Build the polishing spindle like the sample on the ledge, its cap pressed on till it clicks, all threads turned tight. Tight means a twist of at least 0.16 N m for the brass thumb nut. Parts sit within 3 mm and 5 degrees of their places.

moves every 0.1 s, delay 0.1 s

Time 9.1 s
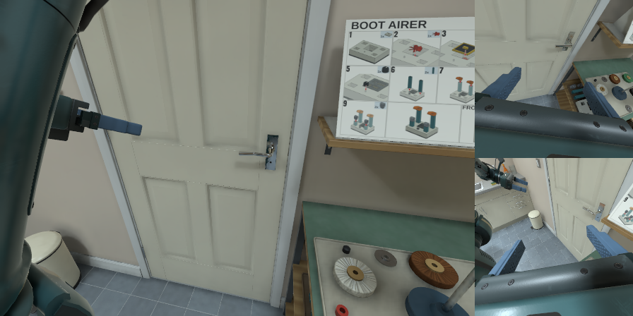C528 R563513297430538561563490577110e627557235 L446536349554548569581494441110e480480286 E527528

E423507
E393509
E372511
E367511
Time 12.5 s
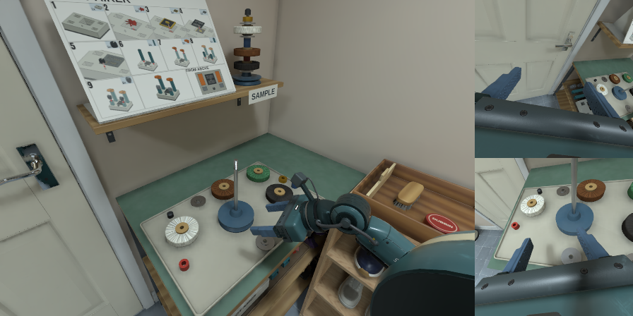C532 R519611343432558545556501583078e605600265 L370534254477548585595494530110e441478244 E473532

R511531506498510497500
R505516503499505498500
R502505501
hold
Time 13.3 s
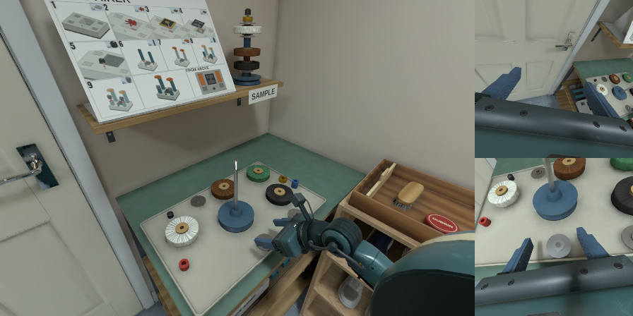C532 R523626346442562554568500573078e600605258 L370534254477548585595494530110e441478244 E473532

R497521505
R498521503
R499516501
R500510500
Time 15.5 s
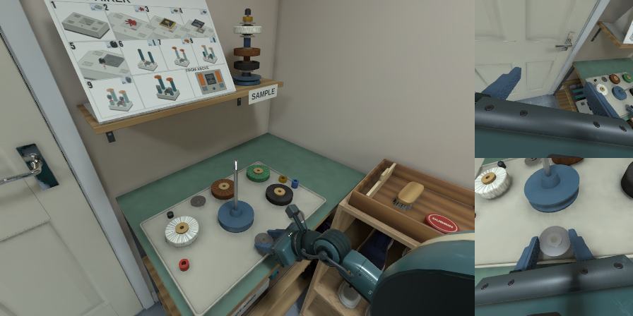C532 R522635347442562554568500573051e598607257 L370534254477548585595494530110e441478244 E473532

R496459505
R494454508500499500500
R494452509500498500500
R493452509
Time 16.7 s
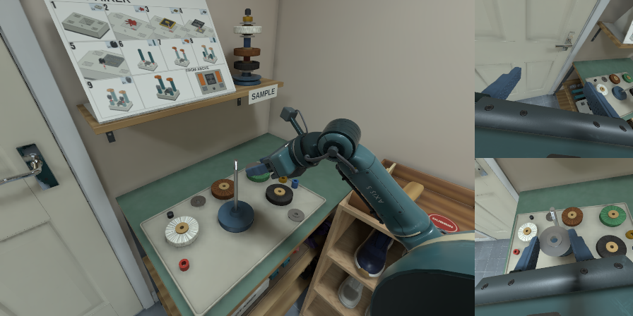C532 R514578358440562550564500577051e595592301 L370534254477548585595494530110e441478244 E473532

hold
hold
hold
R493500505
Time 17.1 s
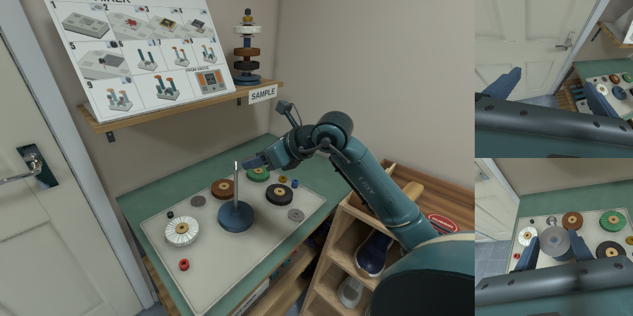C532 R512576362439561550563500577051e593591303 L370534254477548585595494530110e441478244 E473532

R487501510
R484501514
R483500514
R484500512
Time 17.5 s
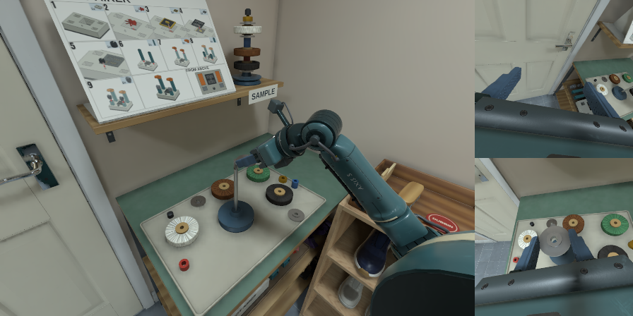C532 R507576366439562550563500577051e589590307 L370534254477548585595494530110e441478244 E473532

R488501510
R493502506
R496503503
R497504502
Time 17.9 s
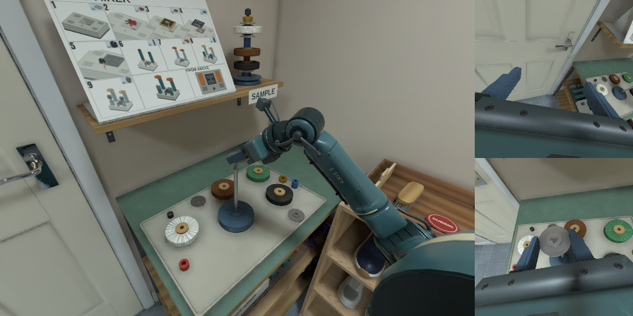C532 R502577370439562550563500577051e583590310 L370534254477548585595494530110e441478244 E473532

R498504501
R499504500
R500504500
R501504500
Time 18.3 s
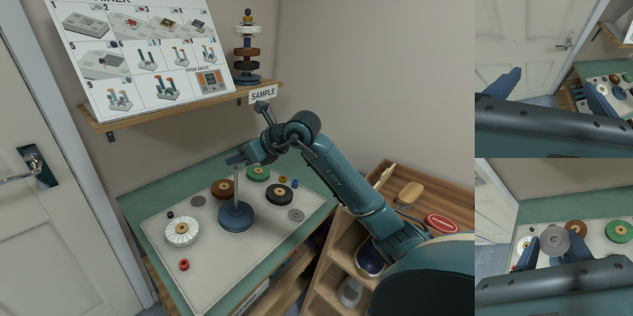C532 R501579371439561550563500577051e583591310 L370534254477548585595494530110e441478244 E473532

R501504500
hold
hold
hold
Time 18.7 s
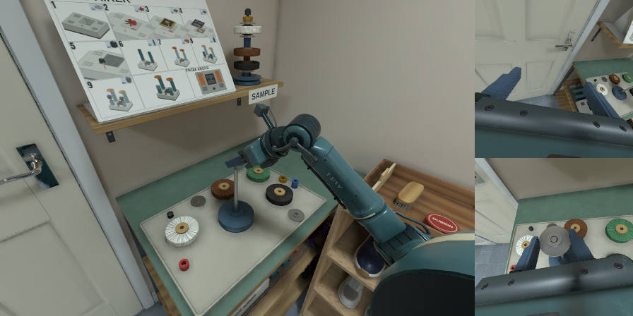C532 R501580371439561550563500577051e583592309 L370534254477548585595494530110e441478244 E473532

R501506499501500501500e500507494
R502512498502500502500
R502513498
R502511499
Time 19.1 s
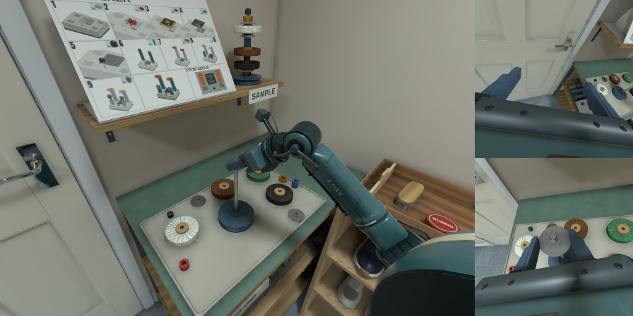C532 R501584371438559551563500577051e584594307 L370534254477548585595494530110e441478244 E473532

R502509499501500501500
R502506499502500503500
R502505499502500503500
R502505499501500502500
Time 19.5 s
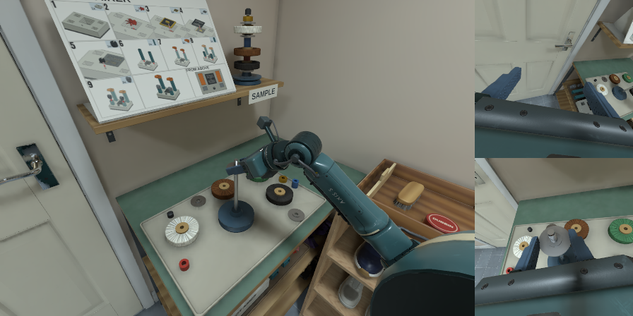C532 R501587371436556553563500578051e585597303 L370534254477548585595494530110e441478244 E473532

hold
R502502499500500500500
hold
hold
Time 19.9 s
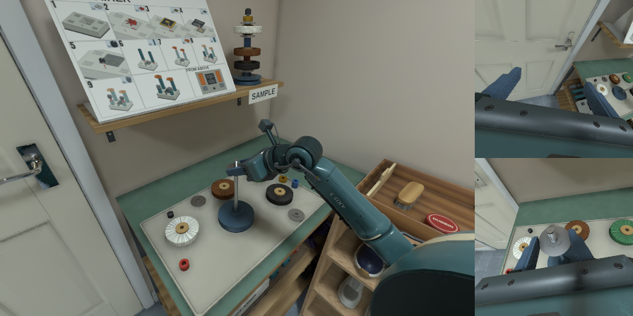C532 R501587371435554553563500578051e586598301 L370534254477548585595494530110e441478244 E473532

R501516500496500496500
R499532501494500492500
R500542501495500494500
R500545500
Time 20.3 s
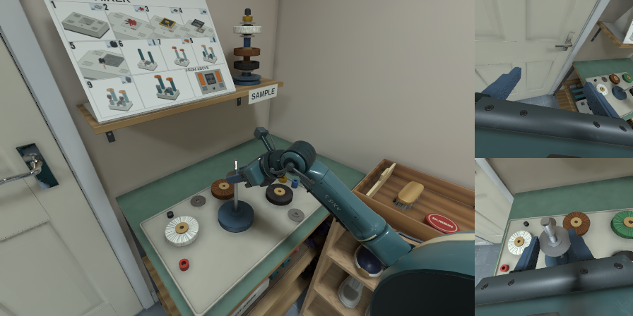C532 R501597371438561550563500578051e585598301 L370534254477548585595494530110e441478244 E473532

R500548501
R500547501
R500541501
R500535501
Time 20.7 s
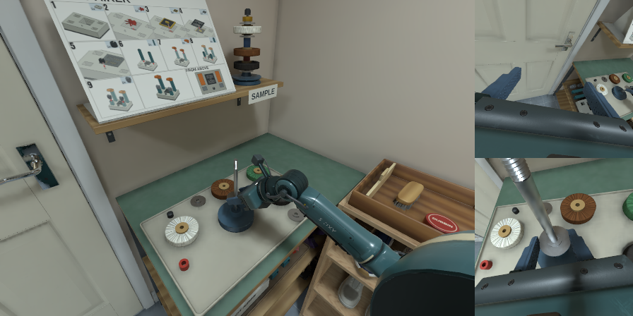C532 R501617371439562549563500578051e586603294 L370534254477548585595494530110e441478244 E473532

R500525501
R500514501500501500525
R500506501
R500502501500500500500
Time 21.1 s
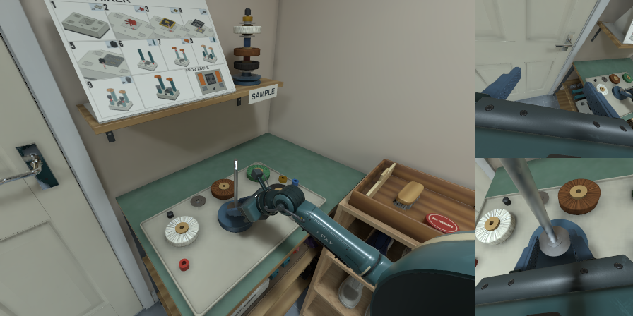C532 R501626371439562550564500577056e586606290 L370534254477548585595494530110e441478244 E473532

hold
hold
hold
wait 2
R510496494500500500534
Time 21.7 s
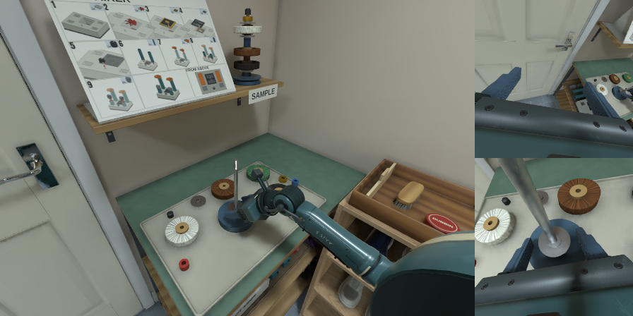C532 R501627371439562550563500577076e585606290 L370534254477548585595494530110e441478244 E473532

R520493490
R529493497501504500500
R534495509501508501500
R537497520501511501500
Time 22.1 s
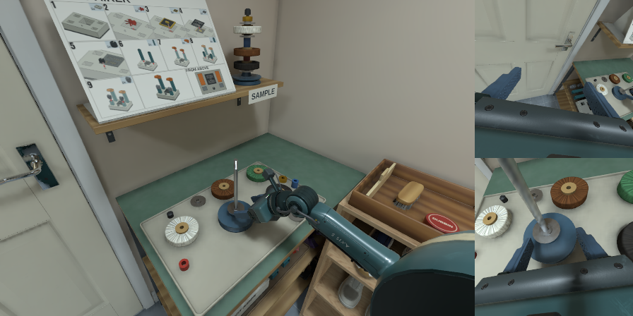C532 R511624369441561553566500575076e592603287 L370534254477548585595494530110e441478244 E473532

R538499528501512501500
R538500531501512501500
R538500531501513501500
R537500530501513501500
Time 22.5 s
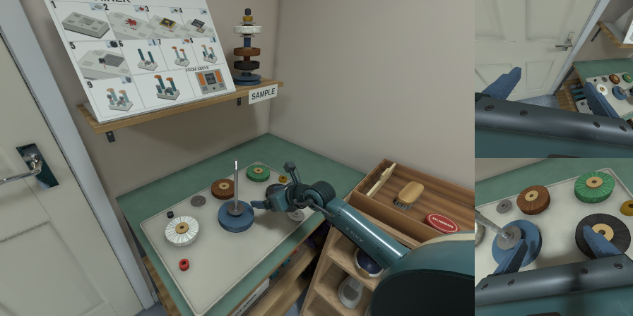C532 R528624381450559563579500562104e596601285 L370534254477548585595494530110e441478244 E473532

R536500529501512501500
R529500523501509500500
R521499516501507500500
R511500508
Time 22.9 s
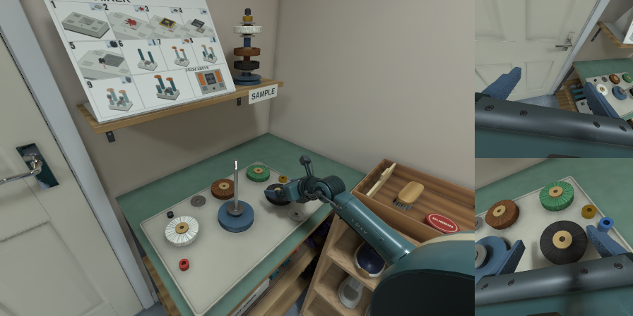C532 R542624392460558571587500549110e596601287 L370534254477548585595494530110e441478244 E473532

hold
hold
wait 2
R497509505
R494518510
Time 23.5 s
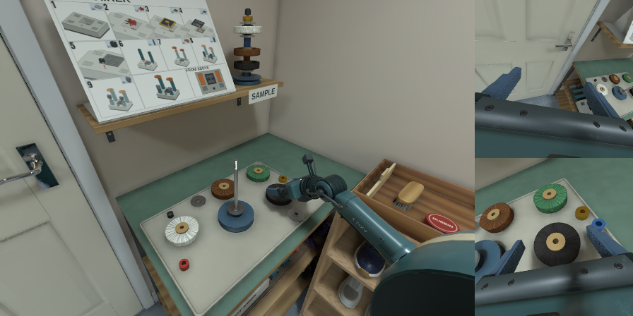C532 R543624394462558572588500547110e596600287 L370534254477548585595494530110e441478244 E473532

R494522509
R497523504500501500500
R499518501
R500512501
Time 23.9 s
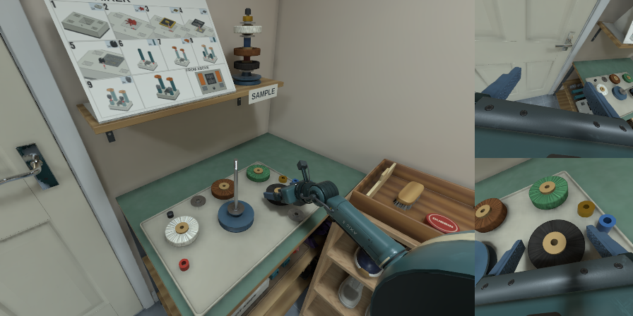C532 R541633397462558572589500546110e591603288 L370534254477548585595494530110e441478244 E473532

R500506500
hold
hold
R500500500500500500460
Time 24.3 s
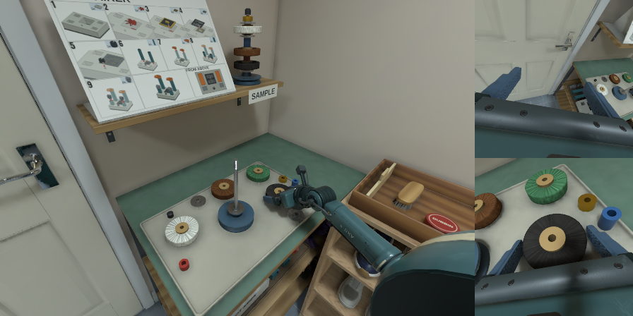C532 R541636397462558572589500546110e591604288 L370534254477548585595494530110e441478244 E473532

R500500500500500500460
R500500500500500500460
R500500500500500500460
R500500500500500500490
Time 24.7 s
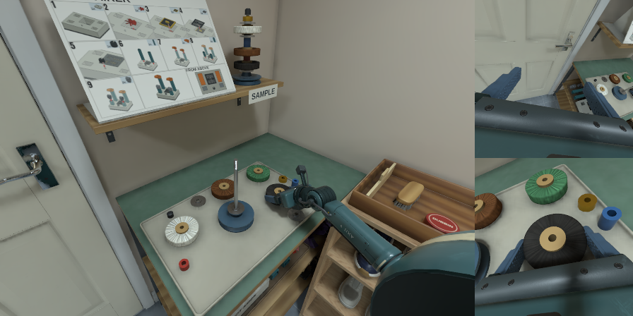C532 R541636397462558572589500546096e591604288 L370534254477548585595494530110e441478244 E473532

R500500500500500500490
R500500500500500500490
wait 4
R499485499500499500500
R497470497500497500500
R492460492500495500500
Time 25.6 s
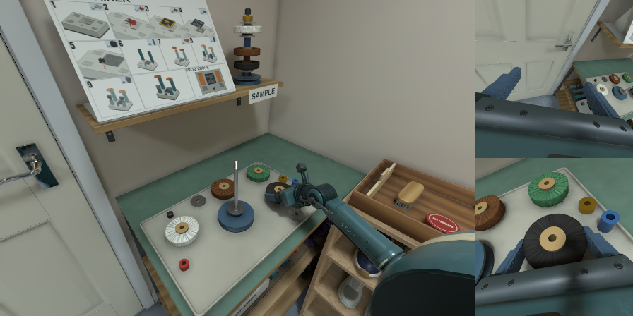C532 R541632396462558572588500547096e591603288 L370534254477548585595494530110e441478244 E473532

R486457486500494500500
R481455482500493500500
R479454480500492500500e506491506
R478454479500492500500
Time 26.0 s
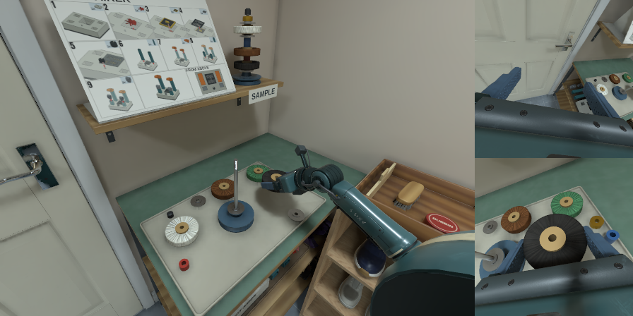C532 R534613390455558568583500555096e596598290 L370534254477548585595494530110e441478244 E473532

R478455479500493500500
R479455480500493500500
R479454479500492500500
R478454479500492500500
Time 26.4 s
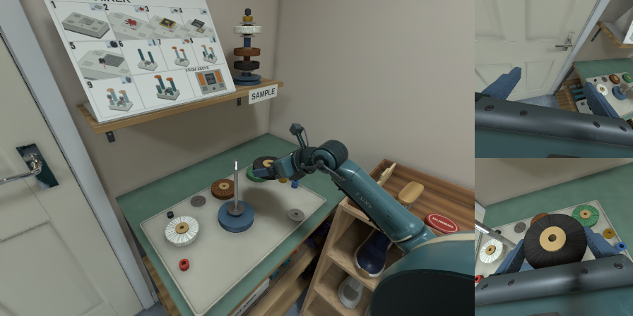C532 R526595382449558564578500563096e598594295 L370534254477548585595494530110e441478244 E473532

R476457479500492500500
R467466481500491500500
R460478485500491500500
R461490491500493501500
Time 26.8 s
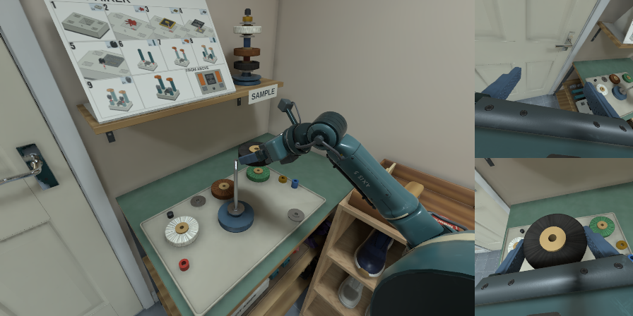C532 R512576373441558556568499573096e595587305 L370534254477548585595494530110e441478244 E473532

R469500495500495501500
R483503498
R495501499500499500500
R500500500
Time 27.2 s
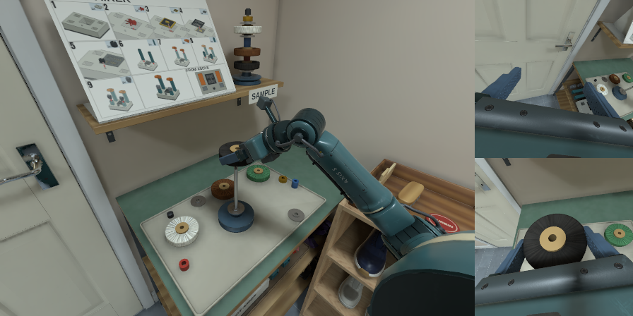C532 R501575371437558552563500577096e587588310 L370534254477548585595494530110e441478244 E473532

hold
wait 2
R499502502
R498505503
R497506502
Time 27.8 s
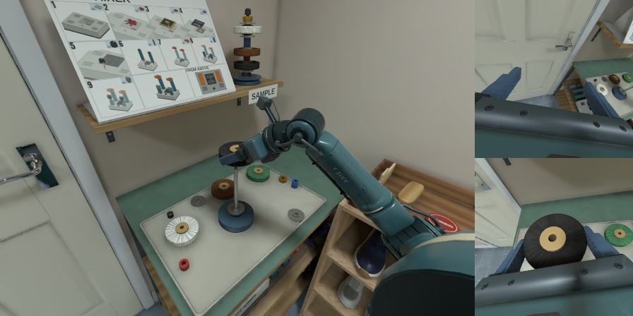C532 R501576371437558552563500577096e586588311 L370534254477548585595494530110e441478244 E473532

R497505501
R499504501
R500504500
R501504500
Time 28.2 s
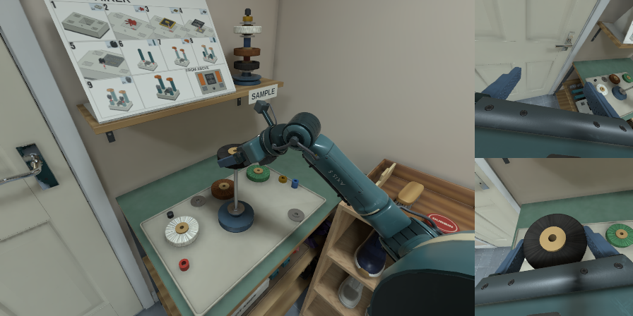C532 R500578372437558552563500578096e586589310 L370534254477548585595494530110e441478244 E473532

R501503500
R501502500
hold
hold
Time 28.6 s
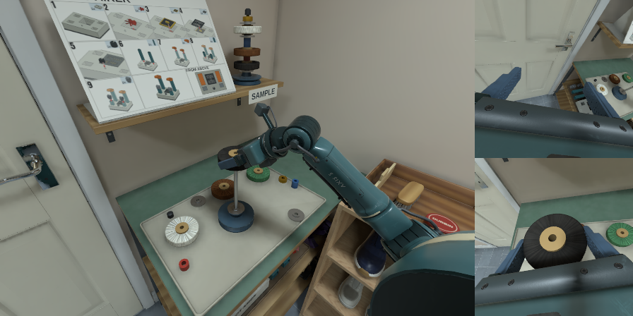C532 R500580372437558551563500578096e586590309 L370534254477548585595494530110e441478244 E473532

hold
R501506499
R502512498501500501500
R502513499
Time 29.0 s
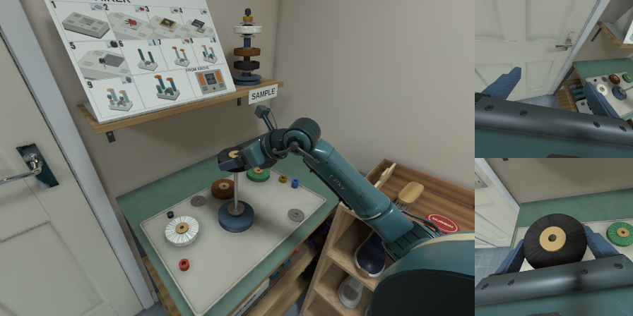C532 R500581372437557552563500577096e587590309 L370534254477548585595494530110e441478244 E473532

R502512499
R502509499
R502507499500500500500
R502506499500500501500
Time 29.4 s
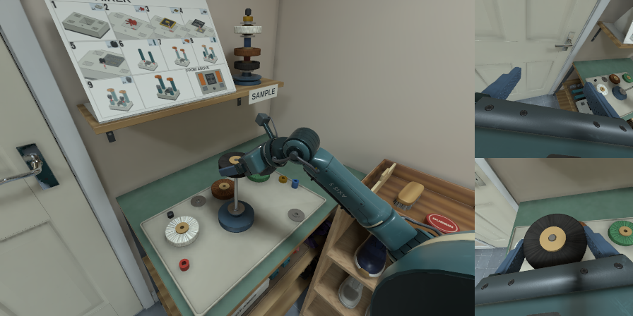C532 R500585372436556552563500578096e588592306 L370534254477548585595494530110e441478244 E473532

R502508499
R501507499500500500500
hold
hold
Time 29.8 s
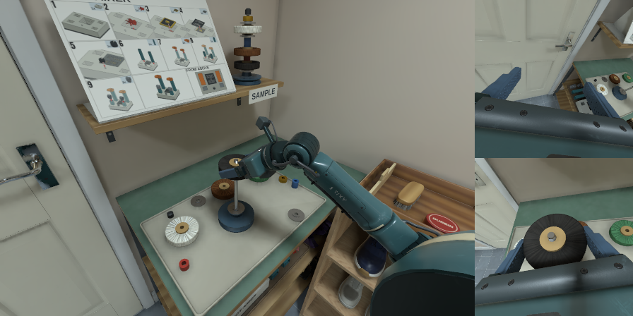C532 R500587372435555553563500578096e589593304 L370534254477548585595494530110e441478244 E473532

R501515500499500499500e498506495
R500529500498500498500
R500539501498501498500
R500544501
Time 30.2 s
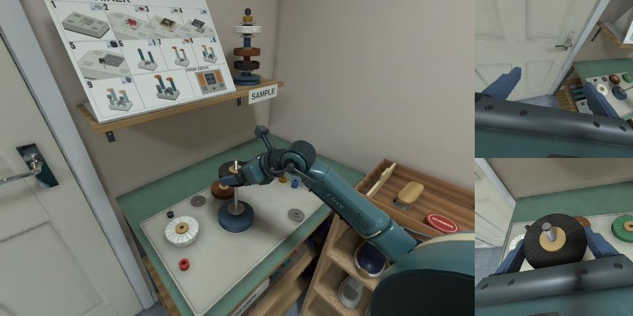C532 R500595372436557552563500578096e588595303 L370534254477548585595494530110e441478244 E473532

R500546501
R500545501
R500540501
R500532501
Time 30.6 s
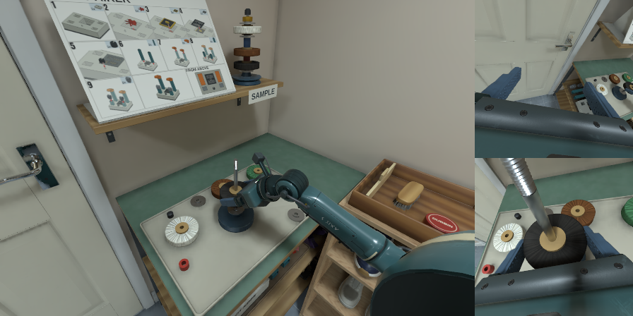C532 R500615372437558552563500577096e588601296 L370534254477548585595494530110e441478244 E473532

R500522501
R500514501500500500514
R500506501
hold
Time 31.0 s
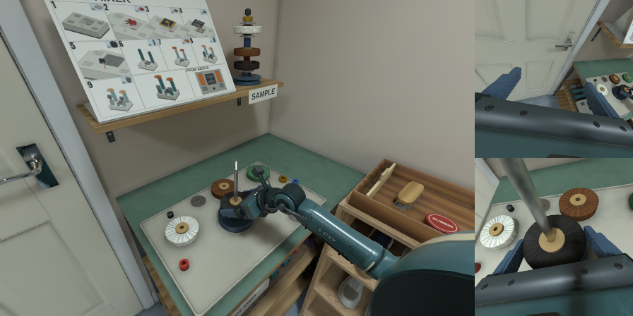C532 R500623372437558552563500577105e588603292 L370534254477548585595494530110e441478244 E473532

R500500500
hold
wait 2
R499492500
R499485500
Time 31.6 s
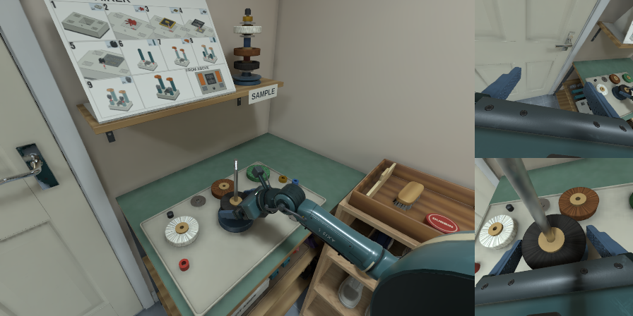C532 R500624372437558552563500577110e588603292 L370534254477548585595494530110e441478244 E473532

R500483500
R500486500
R500492500
hold
